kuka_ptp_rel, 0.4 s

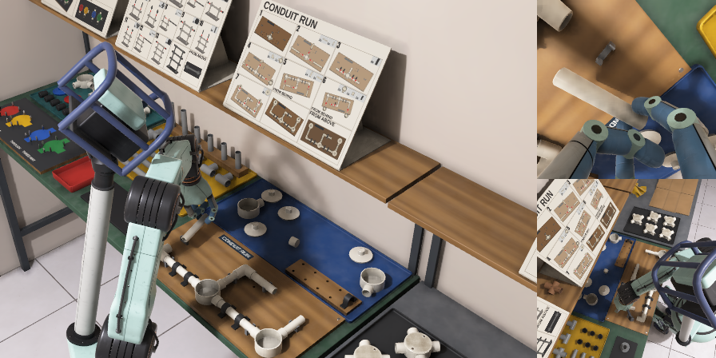R joints -63 -2 106 -21 63 35, 269 342 86, 16 5 -99, 81 57 16, 23, tips 0 26 108, 15 7 148, -15 6 148. Torso joints 17. Base. Camera -88 -1115 1294, 29 76 -58, 93 -36 0

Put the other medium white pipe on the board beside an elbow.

PTP_REL {A1 -2.51, A2 0.62, A3 4.11, A4 -1.98, A5 -4.44, A6 14.35}
GRIP(8.2)
